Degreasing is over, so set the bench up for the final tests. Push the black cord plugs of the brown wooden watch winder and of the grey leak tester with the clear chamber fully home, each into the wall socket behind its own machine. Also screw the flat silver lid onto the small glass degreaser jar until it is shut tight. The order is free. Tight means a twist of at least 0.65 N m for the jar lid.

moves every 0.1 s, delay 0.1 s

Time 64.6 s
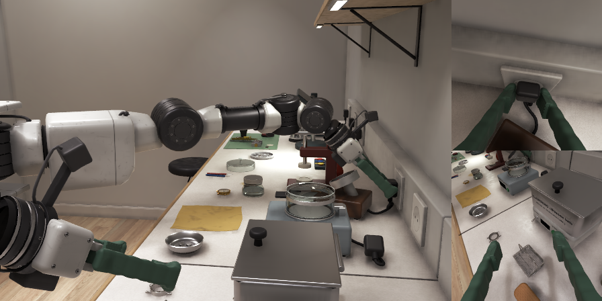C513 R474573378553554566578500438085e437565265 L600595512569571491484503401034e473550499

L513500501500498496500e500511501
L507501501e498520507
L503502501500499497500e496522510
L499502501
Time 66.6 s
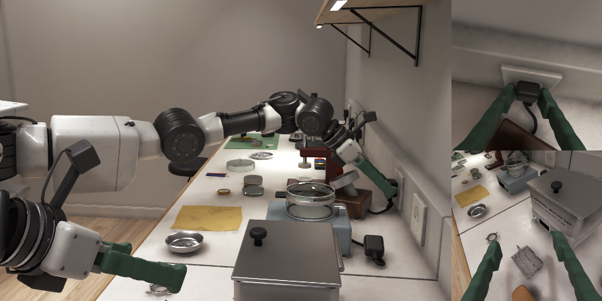C513 R476574379552554566578500438085e437565265 L600595512571570491485502401042e472556503

hold
hold
hold
L498498501
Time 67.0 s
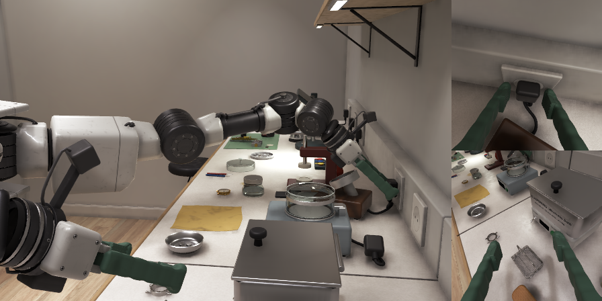C513 R476574379552554566578500438085e437565265 L600595512571570491485502401054e472556503

L496497502
L492493502501500500500
L489486501
L488483499499498501500
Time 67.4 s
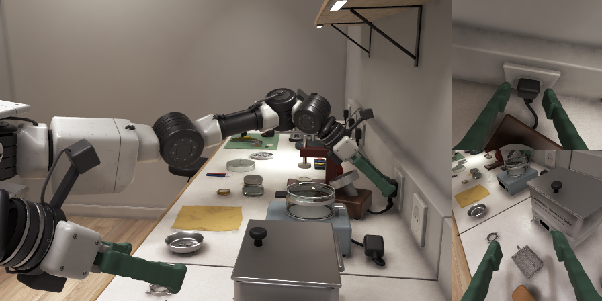C513 R476574379552554566578500438085e437565265 L598592512571570492485503401054e471559505

L489482495497495502500
L491486486495489505500
L494492477493482509492
L495497469490477511500
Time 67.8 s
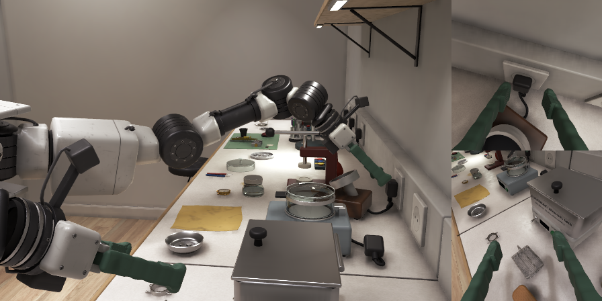C513 R476574379552554566578500438085e437565265 L593585508568573497498497400054e471560505

L494501464489473512500
L490504461488471514500
L486506459487471514500
L483507457487471513500e507483465
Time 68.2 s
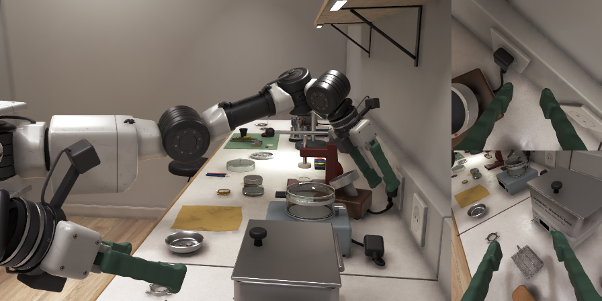C513 R476574379552554566578500438085e437565265 L590586493552585507540483410046e476553491

L482508455486471513500e505485467
L481507452485472513500e503482469
L480507450485473513500e503490469
L480506451486474513500e501497473
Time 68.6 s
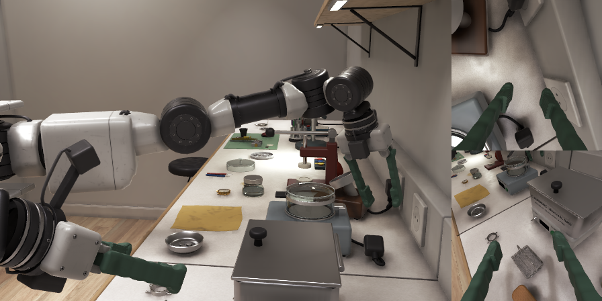C513 R476574379552554566578500438085e437565265 L582589472531595505578478441046e479545476

L480507452486475513500e500498476
L482506458488479512500e500502478
L485505466490483510500
L489503475493487507500
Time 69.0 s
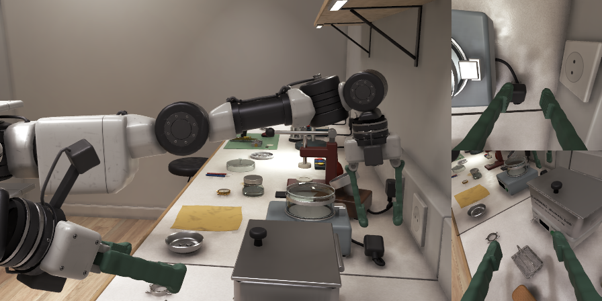C513 R476574379552554566578500438085e437565265 L574592452513599493596486476046e479545465

L493502485496492504500
L496501492497496502500
hold
L500500500
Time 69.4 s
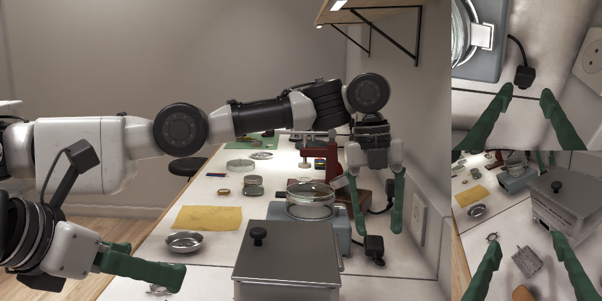C513 R476574379552554566578500438085e437565265 L571593446508599488599490488046e479545462

hold
hold
hold
hold
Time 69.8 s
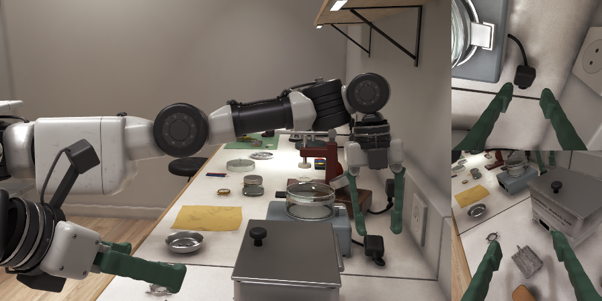C513 R476574379552554566578500438085e437565265 L571593446508599488599490488046e479546462

L500500501
hold
hold
hold
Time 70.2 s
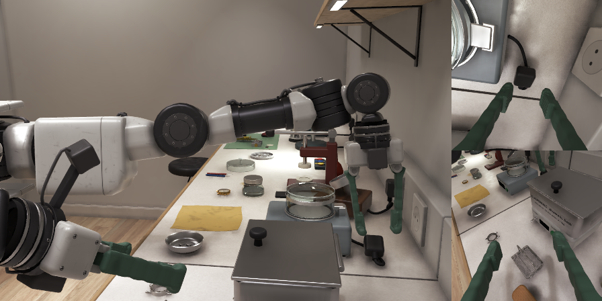C513 R476574379552554566578500438085e437565265 L571593446508599488599490488046e479546462

L500501500498501501500
L499503500495502501500
L498505501491502500500
L498508501488503500500
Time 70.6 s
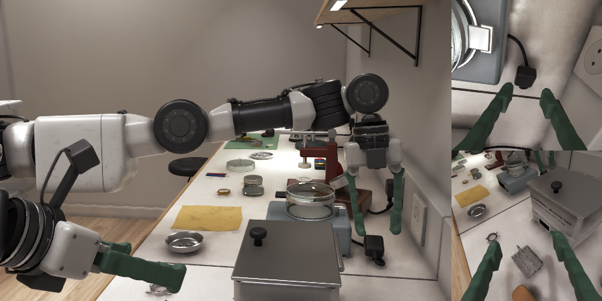C513 R476574379552554566578500438085e437565265 L571594446507598482599490486046e479544463

L498510502488503500500
L498510502490502501500e500513510
L500511503494501501500e500508506
L501512503e500504504
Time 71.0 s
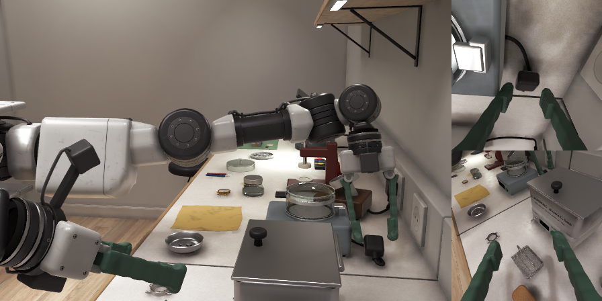C513 R476574379552554566578500438085e437565265 L570597447506594467598488485045e480551469

L500511503e499505503
L500510503500500500460
L500509503500500500460
L500508502500500500460
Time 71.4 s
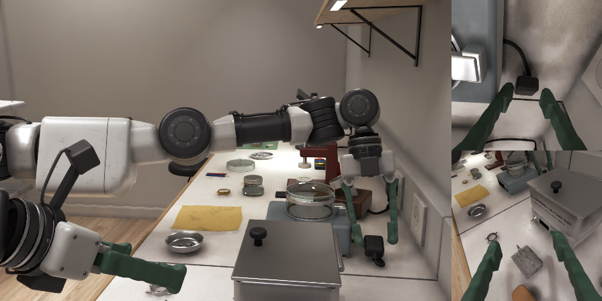C513 R476574378552554566578500438085e437565265 L571599447506594466598488484044e480551470

L500507502
L501503501499500499464
hold
hold
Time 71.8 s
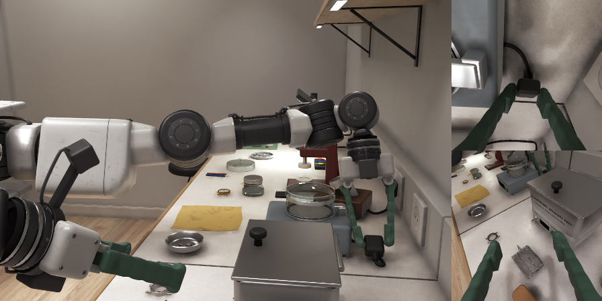C513 R476574379552554566578500438085e437565265 L570601448506594465598488484035e480552470

hold
hold
hold
L501500500502500499500
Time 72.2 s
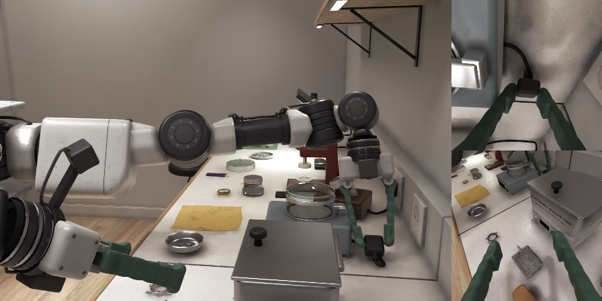C513 R476574379552554566578500438085e437565265 L570601448506594465598488484035e480552470

L502496499504499498500
L502488498506499497500
L502482497509500495500
L504482499510503493500
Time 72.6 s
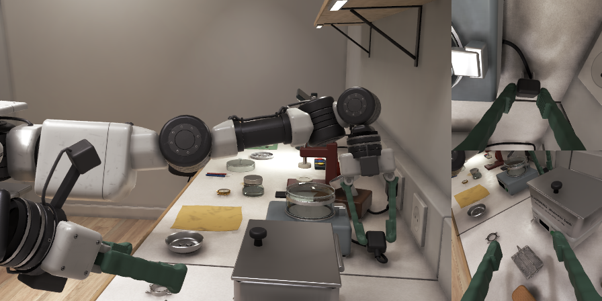C513 R476574379552554566578500438085e437565265 L571597448510596472598485484035e480554468

L506487502510508492500
L508493508509515490500
L508499512509520488500
L509502515509523487500
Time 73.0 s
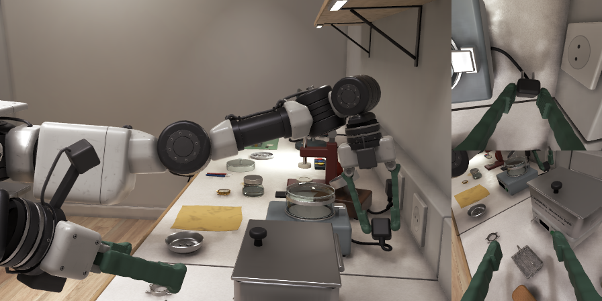C513 R476574379552554566578500438085e437565265 L574593450520597485591476466035e480555465

L509503517510526487500
L508504518511527488500
L507505517511527488500
L507504517512526487500
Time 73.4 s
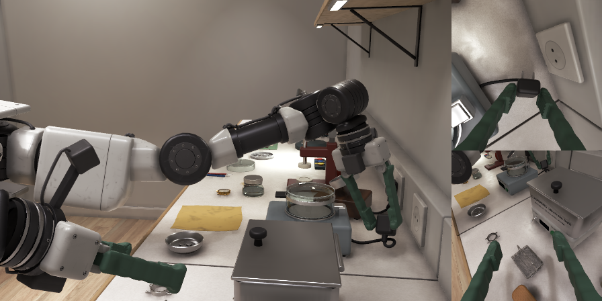C513 R476574379552554566578500438085e437565265 L577594456534593489564468430035e480562468

L507504517512526487500
L506504514512527487500e496522511
L506503512512527486500e495528507
L506501508512525485500e494531504
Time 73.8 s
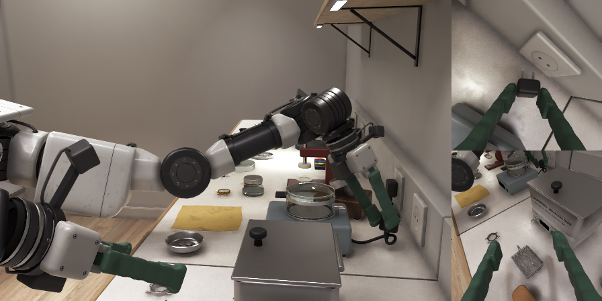C513 R476574379552554566578500438085e437565265 L580596463548587488524474406035e478570473

L506499505511523486500e493529502
L505498502509520487500e493525500
L504497500506517488500e494521500
L504498499504512491500e495515501
